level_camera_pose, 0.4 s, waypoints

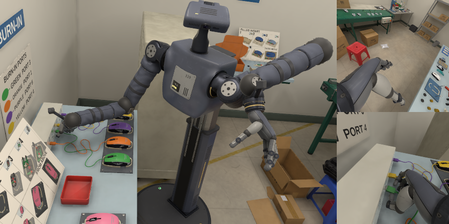R -424 962 1212, -47 88 2, 5 0 100, 14, tips 17 27 107, 17 68 108, 7 44 74, -10 40 66, -21 39 60. L 317 526 658, -46 66 -59, -88 -24 42, 96, tips 15 12 123, 21 -106 124, 4 -106 125, -13 -107 122, -28 -104 102. Base. Camera 991, 7 53 85, 99 -14 0
R394740553453588502505500600014t500500500i500500500m500500500r500500500l500500500 L579631414454566441412476542096t500500500i500500500m500500500r500500500l500500500 B500500500

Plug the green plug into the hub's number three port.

R394740553453588502505500600005t500505500i501492500m500500499
